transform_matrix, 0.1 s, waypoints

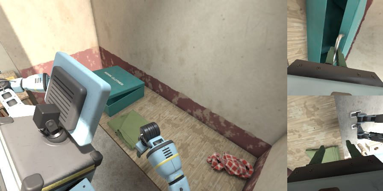R 423 -186 159, 1 14 -99, -100 2 -1, 69. L 485 446 204, 80 -3 -60, 60 -2 80, 10. Base. Camera 113 -462 924, 54 51 -66, 70 -72 2
right matrix: -0.017 -1.000 0.010 0.423 -0.989 0.019 0.144 -0.186 -0.144 -0.007 -0.990 0.159; gripper: 0.069
left matrix: 0.032 0.602 0.798 0.485 0.999 -0.016 -0.028 0.446 -0.004 0.798 -0.602 0.204; gripper: 0.010
base: 0.000 0.000 0.000

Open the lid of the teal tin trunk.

right matrix: -0.018 -1.000 0.010 0.424 -0.989 0.019 0.147 -0.186 -0.147 -0.008 -0.989 0.158
left matrix: 0.039 0.599 0.800 0.492 0.999 -0.023 -0.031 0.453 0.000 0.800 -0.600 0.224; gripper: 0.000
